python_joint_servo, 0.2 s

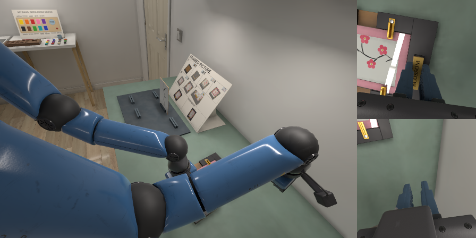R joints 22 25 84 0 -84 -104, 626 -443 182, 39 -17 -91, 90 -11 41, 19. L joints -49 31 51 5 -68 127, 443 -236 41, 9 -23 -97, -97 18 -13, 17. Torso joints 827. Base. Camera 215 -399 624, 54 54 -65, 74 -67 5
right.servo_j([0.391, 0.428, 1.471, -0.006, -1.462, -1.812])
right.gripper.move(0.019)
left.servo_j([-0.861, 0.539, 0.890, 0.091, -1.192, 2.210])
left.gripper.move(0.017)
torso.move(0.827)
base.move(0.000, 0.000, 0.000)

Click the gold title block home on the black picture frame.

left.servo_j([-0.861, 0.541, 0.877, 0.089, -1.180, 2.208])
left.gripper.move(0.000)
